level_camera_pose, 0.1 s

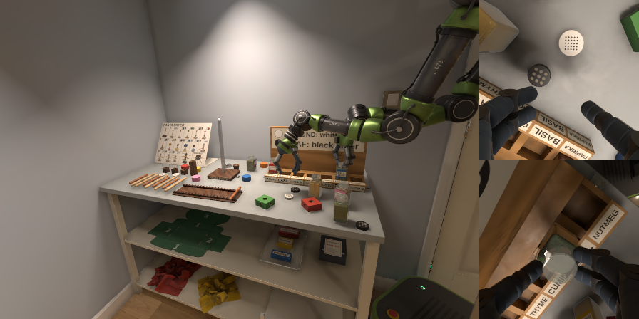R 458 367 973, 0 100 -2, 29 -2 -96, 30, tips 0 -25 145, 12 23 147, -12 22 147. L 195 376 938, 0 100 0, -100 0 -10, 46, tips 0 32 146, 12 -31 147, -12 -31 147. Base. Camera 478, -2 31 95, 100 6 0
R614592493500600498529498404030t500500500i500500500m500500500 L549594484500600500400500490046t500500500i500500500m500500500 B500500500

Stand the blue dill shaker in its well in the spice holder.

R615590493500600498529498404037t500497500i500504500m500504500 L549594484500600500400500490047
